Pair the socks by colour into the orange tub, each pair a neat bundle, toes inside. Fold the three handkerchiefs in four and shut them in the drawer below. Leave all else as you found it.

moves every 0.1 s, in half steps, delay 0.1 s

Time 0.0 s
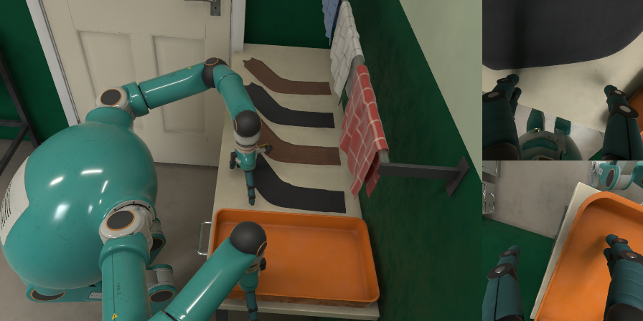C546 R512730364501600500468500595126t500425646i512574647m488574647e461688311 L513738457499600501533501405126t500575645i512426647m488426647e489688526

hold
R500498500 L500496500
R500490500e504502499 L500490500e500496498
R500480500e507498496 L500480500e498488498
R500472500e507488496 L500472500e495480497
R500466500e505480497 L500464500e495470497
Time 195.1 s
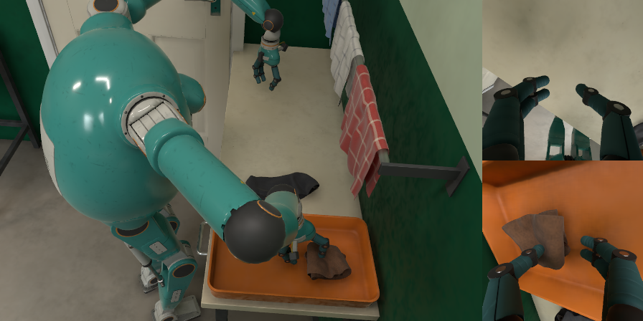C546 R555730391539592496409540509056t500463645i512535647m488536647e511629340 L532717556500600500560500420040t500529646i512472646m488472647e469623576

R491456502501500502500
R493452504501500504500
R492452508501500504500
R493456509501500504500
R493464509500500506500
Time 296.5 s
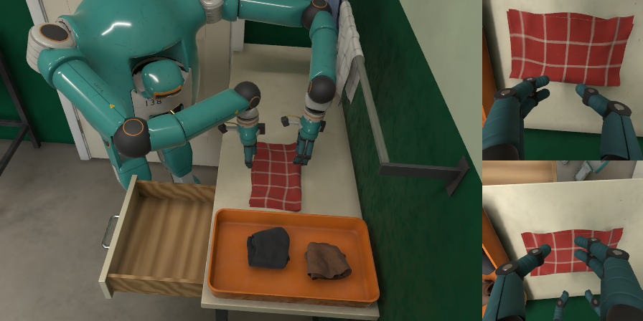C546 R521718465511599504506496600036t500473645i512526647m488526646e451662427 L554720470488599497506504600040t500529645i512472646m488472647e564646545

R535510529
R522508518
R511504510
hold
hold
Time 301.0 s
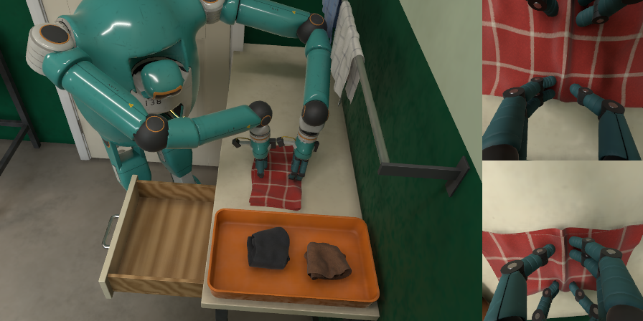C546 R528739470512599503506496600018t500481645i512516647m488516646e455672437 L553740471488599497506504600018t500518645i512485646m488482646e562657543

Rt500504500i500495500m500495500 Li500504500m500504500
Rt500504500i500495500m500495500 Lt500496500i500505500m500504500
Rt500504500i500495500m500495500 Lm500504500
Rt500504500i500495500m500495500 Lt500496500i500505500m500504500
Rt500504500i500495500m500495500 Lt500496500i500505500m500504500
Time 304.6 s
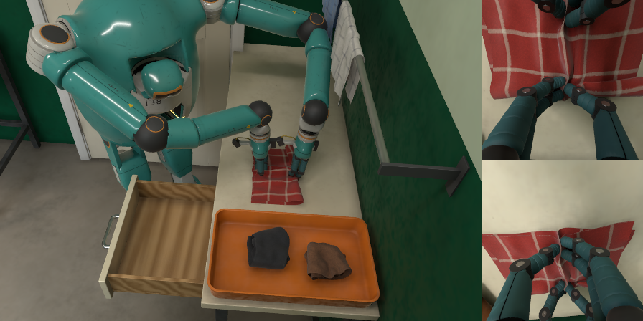C546 R528738470512599504506496600000t500489646i512504647m488504647e455671437 L553740471488599497506504600000t500510645i512497647m488496644e562657543

R498484499e502486492 L502484501
R500480500 L500478500
R500474500 L501472498e504478502
R500464500 L503464499
R498454499 L502456501
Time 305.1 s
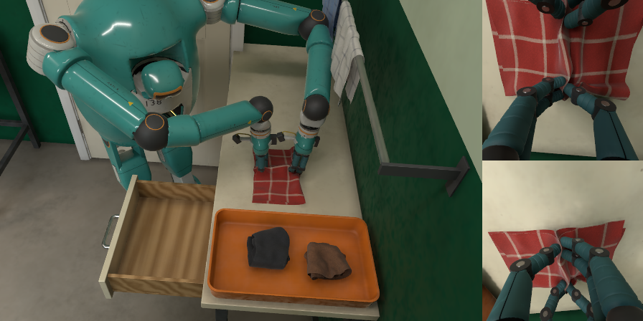C546 R528732470512599503506496600000t500489646i512504647m488504648e455667435 L553734471488599496506504600000t500510645i512497647m488496644e563652544

R498448499 L500446500
R500442500 L500442500
R498442499 L502438501
R498440499 L502438501
R500442500 L502440501
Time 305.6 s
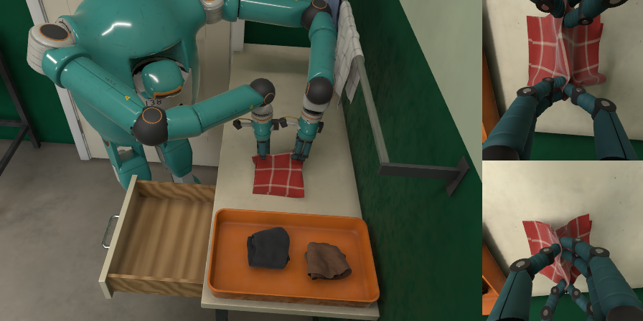C546 R528716470512599504506496600000t500489646i512504647m488504648e456659432 L553718471488599496506504600000t500510645i512497647m488496644e564645546

R500446500 L500444500
R498450499 L500448500
R498460499 L502458501
R500472500 L502470501
R500486500 L500486500
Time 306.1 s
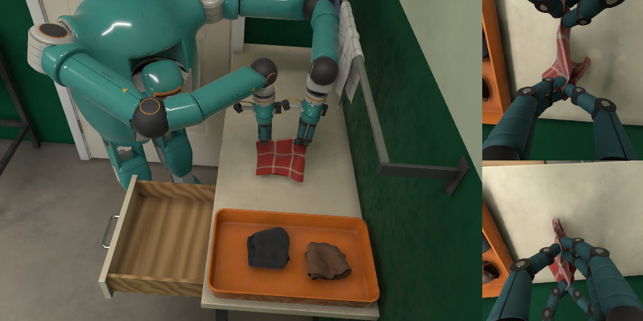C546 R528702470512599504506495600000t500489646i512504647m488504648e457653431 L553704471488599496506504600000t500510645i512497647m488496644e564639547

hold
hold
hold
hold
L502500501
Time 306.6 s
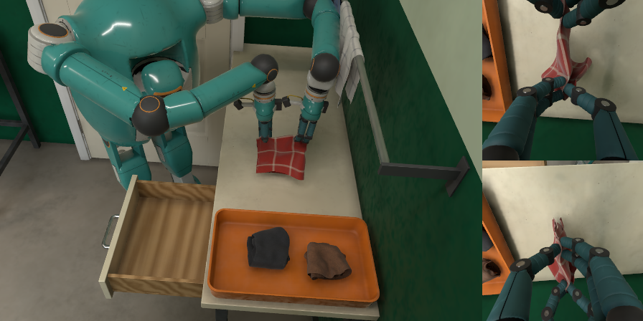C546 R528701470512599504506495600000t500489646i512504647m488504648e457653431 L553703471488599496506504600000t500510645i512497647m488496644e564639547

hold
hold
hold
hold
hold
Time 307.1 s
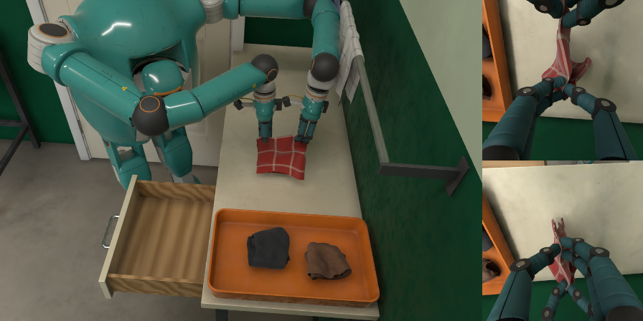C546 R528702470512599504506495600000t500489646i512504647m488504648e457653431 L553703471488599496506504600000t500510645i512497647m488496644e564639547

hold
hold
hold
hold
hold
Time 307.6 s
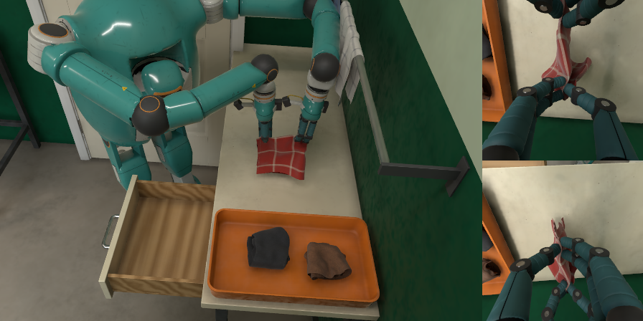C546 R528702470512599504506495600000t500489646i512504647m488504648e457653431 L553703471488599496506504600000t500510645i512497647m488496644e564639547

hold
hold
R492492489 L494492490
R483482480 L486482479e497488479
R473474469 L473472469
R466468461 L466468461
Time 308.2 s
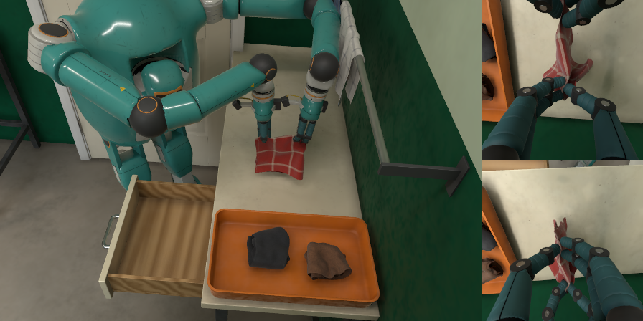C546 R526699468512599504506496600000t500489646i512504647m488504648e454651427 L551700468488599496506504600000t500510645i512497647m488496644e563637543

R462472456e466484456 L463472459
R459476457 L461476458
R458484459 L458484459
R456492458497500501500 L458490459498500499500
R456496458 L456494458
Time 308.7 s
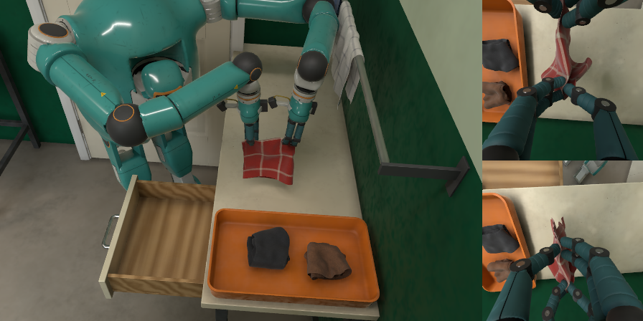C546 R514692455512599503506496600000t500489646i512504647m488505648e444649415 L539694455488599496506505600000t500510645i512497647m488496644e561637530

R455496457 L455496457497500501500
R452498458497500501500 L455498457496500500500
R452498458 L452498458e482496455
R450498457496500503500 L449498459
R449498459 L449498459497500501500
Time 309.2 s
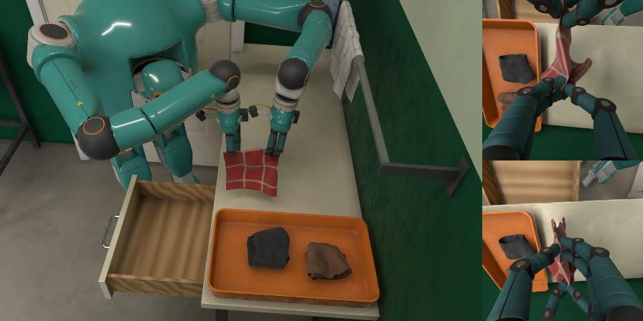C546 R502691444512599501506498600000t500489646i512504647m488504648e430649406 L527693444488599494506507600000t500510645i512497647m488496644e557637517

R448500460 L449500459
R448498460497502501500 L450500461496500500500
R448500460496502500500 L449500463
R449500463496500500500 L449500463496500500500
R446502466495500502500 L446502464493500501500
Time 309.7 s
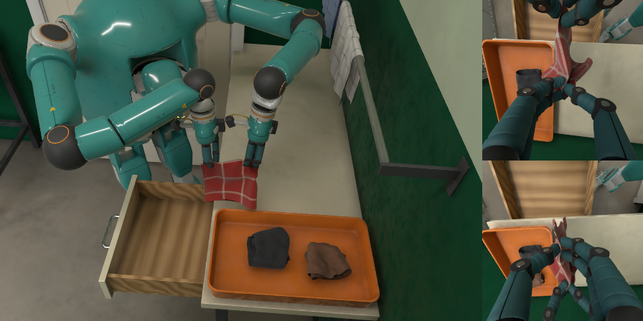C546 R486691432512599498506502600000t500489646i512504647m488505648e415650399 L511693432488599491506510599000t500510645i512497647m488496644e550638505

R444504465492500503500 L444506465491500500500
R441508466490500502500 L441508466488500501500e476500468
R439510465490500502500 L439510465488500501500
R439512465490500502500 L439512465490500502500
R441514466490500502500 L441514466491500500500
